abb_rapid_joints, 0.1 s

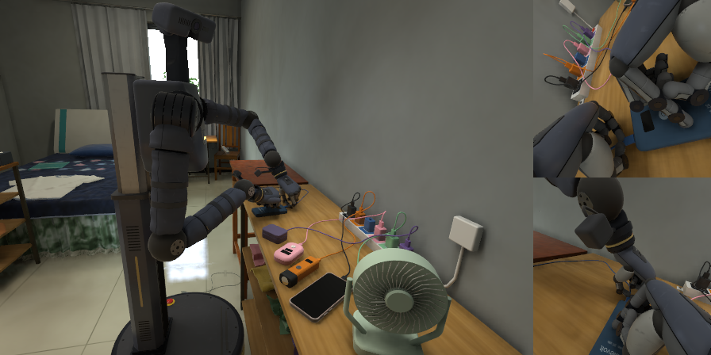R joints -8 13 -41 122 1 -45 35, 374 65 26, 15 54 -83, 91 26 33, 0, tips 21 43 81, 19 39 121, 6 43 75, -10 40 66, -21 35 61. L joints 80 40 -116 112 37 -36 37, 467 88 4, 13 13 -98, -51 86 4, 0, tips 14 -39 106, 19 -52 109, 7 -45 63, -10 -43 56, -22 -42 51. Torso joints 680. Base. Camera 182 -942 442, 17 95 -28, 99 -17 3
T_ROB_R: MoveAbsJ [-8.1,13.3,-41.4,121.7,0.9,-44.6,34.6], vmax, fine, tool0;
T_ROB_R: g_MoveTo 0.0;
T_ROB_R: Set_thumb [21.2,43.2,80.5];
T_ROB_R: Set_index [18.8,38.9,121.0];
T_ROB_R: Set_middle [6.5,43.3,74.6];
T_ROB_R: Set_ring [-9.9,40.2,66.3];
T_ROB_R: Set_little [-20.6,34.5,60.7];
T_ROB_L: MoveAbsJ [80.4,40.5,-116.4,112.0,37.0,-36.5,36.6], vmax, fine, tool0;
T_ROB_L: g_MoveTo 0.0;
T_ROB_L: Set_thumb [13.9,-38.9,106.3];
T_ROB_L: Set_index [19.0,-51.7,109.0];
T_ROB_L: Set_middle [6.8,-44.7,62.9];
T_ROB_L: Set_ring [-10.2,-42.9,55.5];
T_ROB_L: Set_little [-22.2,-41.8,50.6];
Set_torso [679.6];
Set_base [0.0,0.0,0.0];

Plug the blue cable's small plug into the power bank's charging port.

T_ROB_R: MoveAbsJ [-8.2,13.1,-41.5,119.3,0.4,-43.8,34.4], vmax, fine, tool0;
T_ROB_R: Set_thumb [21.4,44.3,80.7];
T_ROB_R: Set_index [16.7,47.6,124.3];
T_ROB_R: Set_middle [6.6,43.2,74.5];
T_ROB_R: Set_ring [-10.1,40.2,67.2];
T_ROB_R: Set_little [-20.4,34.5,60.7];
T_ROB_L: MoveAbsJ [80.1,40.4,-116.3,112.7,36.8,-36.8,37.1], vmax, fine, tool0;
T_ROB_L: g_MoveTo 0.3;
T_ROB_L: Set_thumb [19.7,-53.5,97.1];
T_ROB_L: Set_index [22.3,-37.3,97.7];
T_ROB_L: Set_middle [6.7,-44.8,63.6];
T_ROB_L: Set_ring [-10.6,-42.3,56.0];
T_ROB_L: Set_little [-21.9,-41.7,50.5];
Set_torso [678.6];
